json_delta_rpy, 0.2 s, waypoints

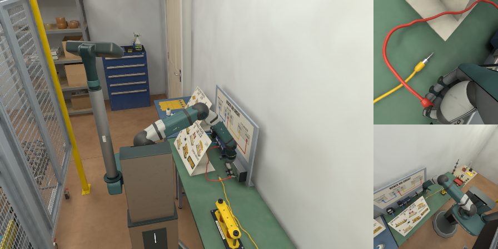R 118 -544 66, -59 -12 -80, 81 -1 -59, 8, tips 15 32 125, 25 55 125, 6 55 125. Base. Camera -1068 7 1234, 84 -18 -52, -21 -98 0

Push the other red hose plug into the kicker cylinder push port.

{"arm": {"position": {"x": 0.0, "y": -1.4, "z": 0.5}, "rotation": {"roll": -0.1, "pitch": 0.0, "yaw": 0.0}, "grip": 0.00, "thumb": {"thumb_x": 4.0, "thumb_y": 30.6, "thumb_z": -13.0}, "index": {"index_x": -4.3, "index_y": -15.3, "index_z": -6.8}, "middle": {"middle_x": -0.9, "middle_y": -12.7, "middle_z": -6.6}}, "base": {"forward": 0.1, "left": 0.0, "turn_left": 0.0}}
